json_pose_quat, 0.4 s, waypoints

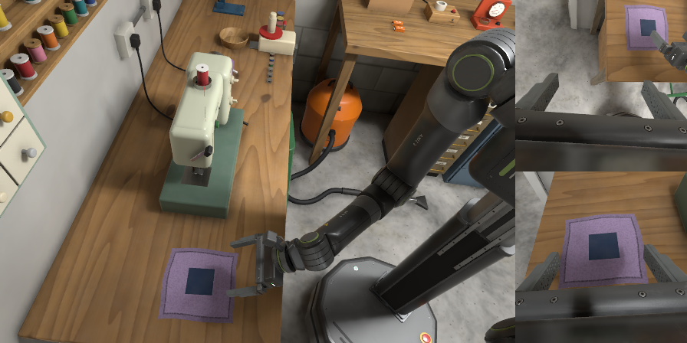R 527 -345 116, 61 -54 -58, -66 -75 0, 110. L 590 -34 295, 26 -50 -82, -75 -64 15, 110. Camera 733 -125 891, -45 -42 -79, -77 64 10
{"right": {"position": [0.527, -0.345, 0.116], "rotation": [0.160, 0.832, -0.314, 0.428], "gripper": 0.110}, "left": {"position": [0.590, -0.034, 0.295], "rotation": [0.187, 0.875, -0.380, 0.232], "gripper": 0.110}}

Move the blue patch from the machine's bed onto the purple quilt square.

{"right": {"position": [0.522, -0.341, 0.126], "rotation": [0.160, 0.832, -0.315, 0.428]}, "left": {"position": [0.590, -0.035, 0.295]}}
